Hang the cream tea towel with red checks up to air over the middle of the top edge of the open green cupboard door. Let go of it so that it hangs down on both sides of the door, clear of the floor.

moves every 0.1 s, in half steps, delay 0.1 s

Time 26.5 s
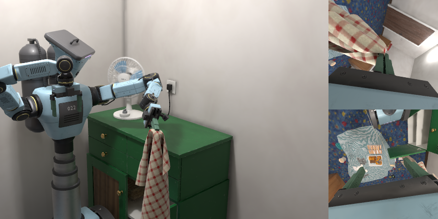C516 R394620640500600499572500569110e323581626 L494636633522534409531409473003e484606757

R500540500e500542500 L500540500e500542500
R500542500e500542500 L500542500e500542500
R500542500e500542500 L500540500e500542500
R500540500e500542500 L500540500e500540500
R500542500e500542500 L500542500e500542500
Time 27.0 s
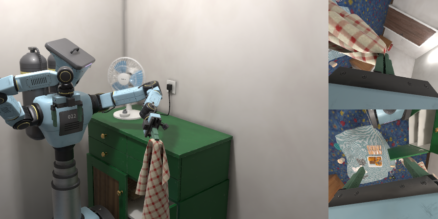C516 R394630640500600499572500569110e323592626 L494646633522534409531409473003e484618757

R500542500e500542500 L500542500e500544500
R500542500e500542500 L500542500e500542500
R500540500e500542500 L500540500e500542500
R500540500e499542502 L500538500e499540502
R500534500e500540503 L500532500e499536502
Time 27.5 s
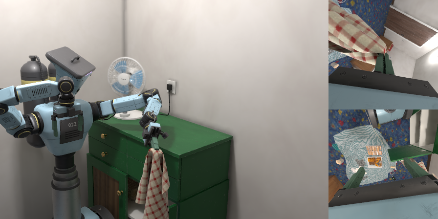C516 R394642640500600499572500569110e323604626 L494659633522534409531409473003e484629757

R499526502e500532503 L500526500e499530502
R499518502e499522502 L500518500e499522502
R500514500e500514500 L500514500
hold
hold
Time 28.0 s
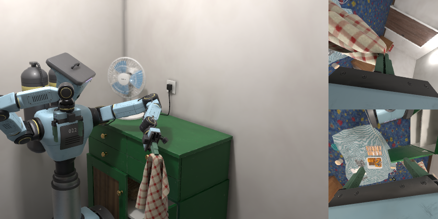C516 R394648640500600499572500569110e323611627 L494664633522534409531409473003e484636757

hold
hold
hold
hold
L491502508503498502500
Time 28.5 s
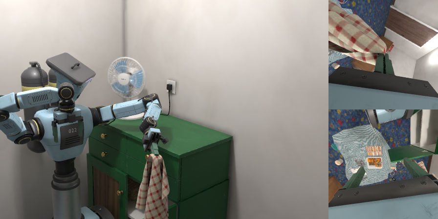C516 R394648640500600499572500569110e323611627 L494664633522534409531409473003e484637757

L481502521508498503500e493474512
L463504537515494507500e486452522
L450506555521490509500
L436512569526488512500
L429518579530488513500
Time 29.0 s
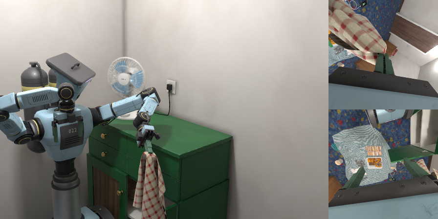C516 R394648640500600499572500569110e323611627 L485665642524547415538415464003e481629761

L425522581535488514500e482460527
L423526580535488514500e485472519
L425532581533486516500e487476513
L425538581533486516500e485474506
L427546578533488513500e485476496
